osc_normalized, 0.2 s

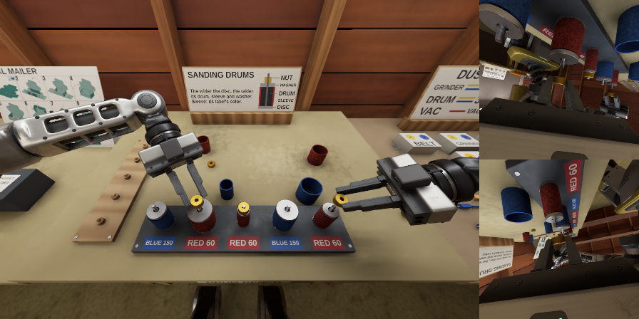R 280 -213 971, 7 85 -53, -100 8 0, 25. L 286 92 971, -70 -47 -53, 56 -83 0, 24. Base. Head 0 47. Camera 120 0 1259, 68 0 -73, 0 -100 0

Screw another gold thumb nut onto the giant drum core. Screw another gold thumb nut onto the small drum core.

[0.000, 0.000, -0.038, 0.000, 0.000, 0.000, 0.62, 0.006, 0.006, -0.032, 0.000, 0.000, 0.000, 0.62, 0.000, 0.000, 0.000, 0.000, 0.000]
